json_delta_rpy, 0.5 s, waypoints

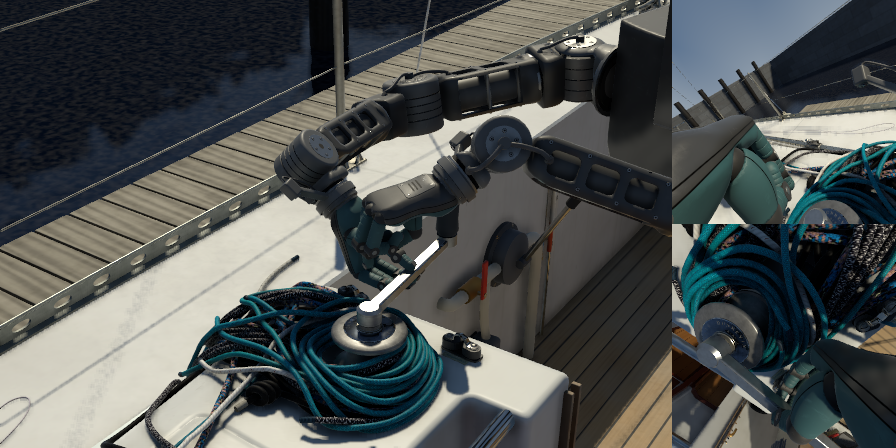R 642 -53 338, -24 97 -5, 3 -4 -100, 7, tips 16 37 122, 21 60 125, 4 58 124, -13 57 121. L 738 -19 406, 28 -19 -94, -90 30 -33, 0, tips 21 -44 80, 17 -48 124, 6 -44 74, -10 -40 66. Base. Camera 1471 832 1056, -55 -69 -47, -78 63 -2

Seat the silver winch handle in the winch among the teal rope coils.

{"right": {"position": {"x": 0.3, "y": -0.2, "z": -2.2}, "rotation": {"roll": 0.2, "pitch": -0.1, "yaw": 0.0}, "grip": 0.13, "thumb": {"thumb_x": 0.0, "thumb_y": -2.5, "thumb_z": 0.2}, "index": {"index_x": 0.2, "index_y": 2.3, "index_z": 0.2}, "middle": {"middle_x": -0.1, "middle_y": 2.1, "middle_z": 0.1}, "ring": {"ring_x": 0.2, "ring_y": 2.3, "ring_z": 0.3}}, "left": {"position": {"x": 0.3, "y": -0.1, "z": -0.3}, "rotation": {"roll": -0.2, "pitch": 0.2, "yaw": -0.5}, "thumb": {"thumb_x": 0.0, "thumb_y": -0.1, "thumb_z": 0.0}, "index": {"index_x": 0.1, "index_y": 2.0, "index_z": 0.0}, "middle": {"middle_x": 0.0, "middle_y": -0.3, "middle_z": 0.1}, "ring": {"ring_x": 0.0, "ring_y": 0.2, "ring_z": 0.6}}, "base": {"forward": -0.4, "left": -0.1, "turn_left": 0.0}}
